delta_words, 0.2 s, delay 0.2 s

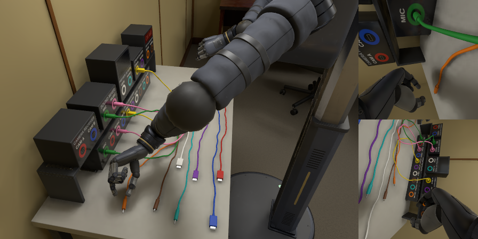R 101 498 1099, -46 66 60, -79 0 -61, 17, tips 15 24 124, 15 69 126, 6 44 74, -10 41 66, -21 40 59. L -166 614 455, -4 57 -82, 100 8 1, 11, tips 15 -28 124, 15 -65 125, 6 -43 74, -10 -40 66, -22 -39 59. Base. Camera 673, 0 61 79, 100 0 0

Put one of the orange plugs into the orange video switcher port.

R right 0 open 1t501500500i500500500m500500500r500500499l499500499 L right 1 down 25 away 1 tipaway 0 close 1t500500500i500500500m500500499r500500500l500500500 B500500500
